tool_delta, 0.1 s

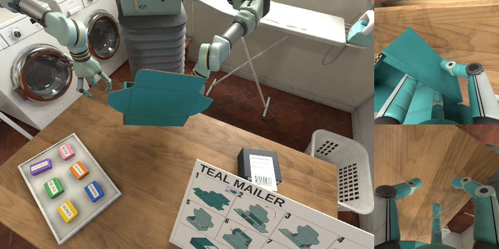R -346 560 571, 0 100 0, 51 0 86, 64, tips 0 -40 147, 35 20 147, -35 20 147. L -1 569 483, -38 91 -13, 92 39 1, 5, tips 0 17 143, -1 -3 144, -11 -2 142. Base. Camera 1466, 4 81 58, 100 -5 0

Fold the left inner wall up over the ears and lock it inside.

R497501500500500500499t500500500i500500500m500500500 L499503500500500500510t500482491i475518475m524510483 B490488513
